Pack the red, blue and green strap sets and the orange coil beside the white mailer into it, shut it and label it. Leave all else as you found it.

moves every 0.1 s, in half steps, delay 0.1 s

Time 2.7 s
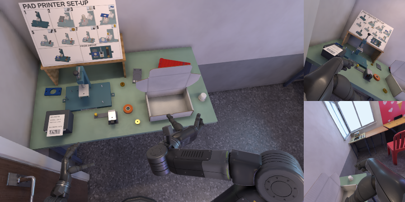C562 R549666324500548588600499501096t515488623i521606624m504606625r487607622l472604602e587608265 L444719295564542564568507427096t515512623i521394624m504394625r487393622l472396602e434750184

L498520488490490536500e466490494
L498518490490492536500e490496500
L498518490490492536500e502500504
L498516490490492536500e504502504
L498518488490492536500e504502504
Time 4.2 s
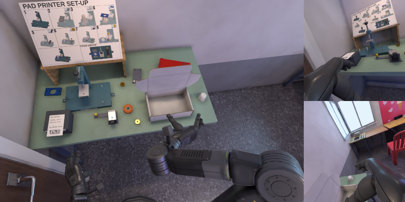C562 R549666324500548588600499501096t515488623i521606624m504606625r487607622l472604602e587608265 L442732289504582558562544434096t515512623i521394624m504394625r487393622l472396602e428747185

B505470499
B507458499
B509452498
B509452498
B508459498
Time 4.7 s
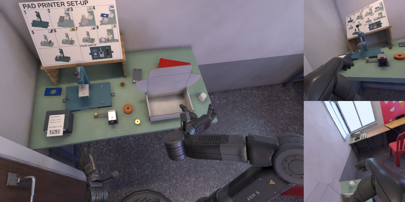C562 R565666337500548588600499500096t515488623i521606624m504606625r487607622l472604602e600609276 L457732303504582557561544434096t515512623i521394624m504394625r487393622l472396602e440747197

B506470499
B503483499
hold
hold
hold
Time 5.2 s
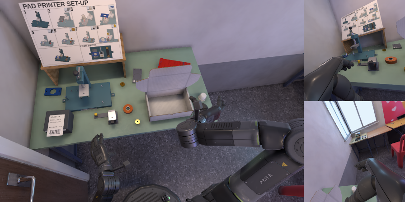C562 R573666345501548588600499500096t515488623i521606624m504606625r487607622l472604602e610608285 L465732311504582557561544434096t515512623i521394624m504394625r487393622l472396602e450747206

hold
hold
hold
hold
hold
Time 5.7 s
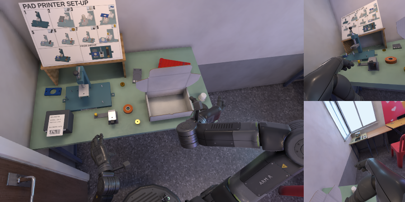C562 R573666345501548588600499500096t515488623i521606624m504606625r487607622l472604602e611608285 L466732311504582557561544434096t515512623i521394624m504394625r487393622l472396602e451747206

L498498498
R500488498e500490496 L500488498e524498496
R500474498e500474492 L500474500e546490492
R500460496e498458492 L500458498502500500500e552476490
R500450496e498452490 L498450498e550466492
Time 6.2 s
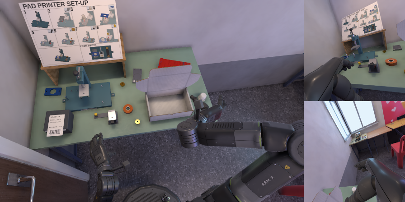C562 R573662344501548588600499500096t515488623i521606624m504606625r487607622l472604602e611606284 L466728311504582558561544434096t515512623i521394624m504394625r487393622l472396602e455747206

R498444496e500448488 L498446498e546460498
R498448498e498450490 L498450498e540460498
R498454500e496452494 L498456500e532460496
R496460500500500500500e496454498 L498460500e526460494
R496458500e496454498 L498460500e524458496
